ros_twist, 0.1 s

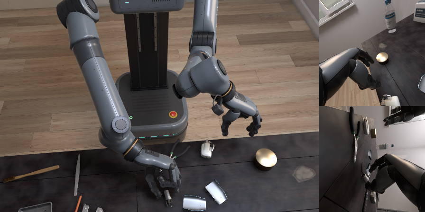R 785 4 33, 70 15 -70, -3 98 18, 19, tips 17 21 123, 26 71 125, 6 44 75, -13 40 67. L 653 225 104, 20 -2 -98, 1 -100 2, 58, tips 17 -10 124, 27 -84 125, 6 -84 125, -13 -40 67. Camera 1082 -44 806, -61 6 -79, 9 100 0

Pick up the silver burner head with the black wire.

right_twist: {linear: {x: 0.001, y: 0.001, z: -0.022}, angular: {x: 0.00, y: 0.00, z: 0.00}}
right_gripper: {position: 0.020}
right_thumb: {thumb_x: 0.000, thumb_y: 0.000, thumb_z: 0.000}
right_index: {index_x: 0.000, index_y: 0.000, index_z: 0.000}
right_middle: {middle_x: 0.000, middle_y: 0.000, middle_z: 0.000}
right_ring: {ring_x: 0.000, ring_y: 0.000, ring_z: 0.000}
left_twist: {linear: {x: 0.000, y: 0.000, z: 0.000}, angular: {x: 0.00, y: 0.00, z: 0.00}}
left_gripper: {position: 0.058}
left_thumb: {thumb_x: 0.000, thumb_y: 0.000, thumb_z: 0.000}
left_index: {index_x: 0.000, index_y: 0.000, index_z: 0.000}
left_middle: {middle_x: 0.000, middle_y: 0.000, middle_z: 0.000}
left_ring: {ring_x: 0.000, ring_y: 0.000, ring_z: 0.000}
